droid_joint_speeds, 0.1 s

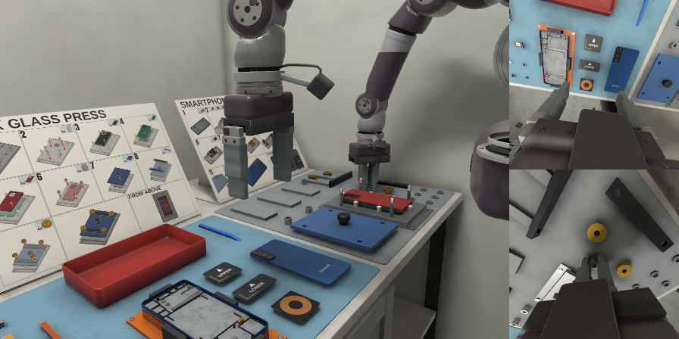R joints 3 32 42 83 0 22 36, 445 -212 14, 1 0 -100, -64 -77 0, 16. L joints 21 18 11 120 0 32 -20, 369 307 174, 1 0 -100, 2 -100 0, 88. Torso joints 805. Base. Camera 38 686 322, 65 -72 -25, -75 -66 -4

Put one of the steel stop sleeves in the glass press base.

[0.00, -0.14, -0.03, 0.08, -0.01, 0.09, 0.01, 0.90, 0.00, 0.00, 0.00, 0.00, 0.00, 0.00, 0.00, 0.06, 0.000, 0.000, 0.000, 0.00]
